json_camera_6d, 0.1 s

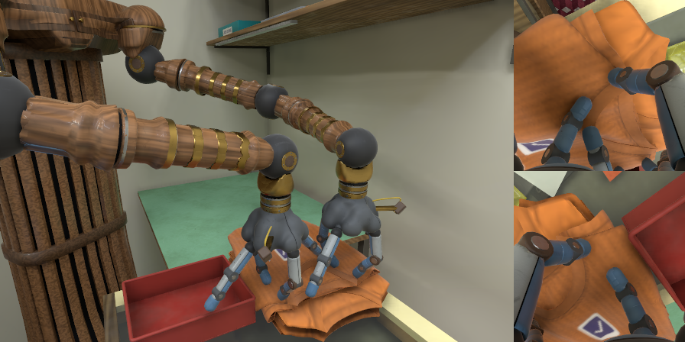R 37 240 685, 1 95 33, -54 -27 79, 35, tips 0 -28 179, 146 0 157, 0 27 179, -145 0 159. L 207 219 752, 1 94 33, 74 21 -64, 36, tips 0 28 179, 145 0 159, 0 -27 179, -146 0 158. Base. Camera 1377, -3 -96 -28
{"right": {"position": [0.037, 0.240, 0.685], "rotation": [-0.839, 0.182, -0.513, -0.544, -0.270, 0.794], "gripper": 0.035, "thumb": [0.000, -0.028, 0.179], "index": [0.146, 0.000, 0.157], "middle": [0.000, 0.027, 0.179], "ring": [-0.145, 0.000, 0.159]}, "left": {"position": [0.207, 0.219, 0.752], "rotation": [0.674, -0.251, 0.694, 0.738, 0.211, -0.640], "gripper": 0.036, "thumb": [0.000, 0.028, 0.179], "index": [0.145, 0.000, 0.159], "middle": [0.000, -0.027, 0.179], "ring": [-0.146, 0.000, 0.158]}, "base": [0.000, 0.000, 0.000]}

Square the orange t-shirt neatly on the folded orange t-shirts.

{"right": {"position": [0.037, 0.247, 0.687], "rotation": [-0.837, 0.182, -0.515, -0.546, -0.269, 0.793], "gripper": 0.035, "thumb": [0.000, -0.028, 0.179], "index": [0.146, 0.000, 0.157], "middle": [0.000, 0.027, 0.178], "ring": [-0.147, 0.000, 0.157]}, "left": {"position": [0.207, 0.224, 0.754], "rotation": [0.674, -0.251, 0.695, 0.739, 0.210, -0.641], "gripper": 0.035, "thumb": [0.000, 0.028, 0.179], "index": [0.146, 0.000, 0.158], "middle": [0.000, -0.028, 0.178], "ring": [-0.146, 0.000, 0.157]}, "base": [0.000, 0.000, 0.000]}
